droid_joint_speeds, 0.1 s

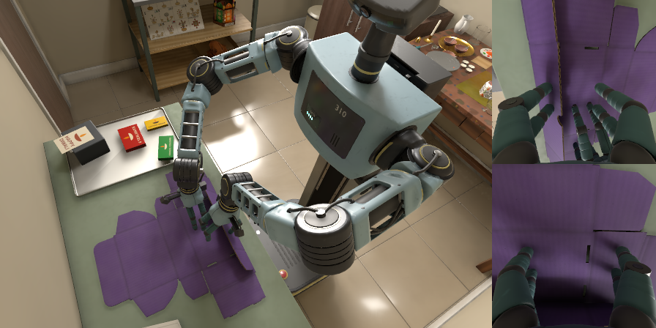R joints 64 31 -92 88 -112 74 -29, 464 -113 814, 1 0 -100, 0 -100 0, 112, tips 19 -66 131, 19 68 131, -19 67 131, -19 -67 131. L joints 96 11 -125 102 -109 57 98, 430 13 863, 25 0 -97, 97 -3 25, 59, tips 19 37 131, 19 -39 131, -19 -39 131, -19 37 131. Torso joints 750. Base. Camera 586 358 1723, -33 -49 -81, -88 48 7

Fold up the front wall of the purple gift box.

[0.00, 0.00, 0.00, 0.00, 0.00, 0.00, 0.00, 0.00, 0.000, 0.000, 0.000, 0.000, 0.000, 0.000, 0.000, 0.000, 0.000, 0.000, 0.000, 0.000, -0.04, -0.02, 0.00, -0.11, 0.02, -0.03, -0.08, 0.61, 0.000, 0.000, 0.000, 0.000, 0.013, -0.008, 0.000, 0.000, 0.000, 0.000, 0.000, 0.000, 0.000, 0.000, 0.000, 0.00]
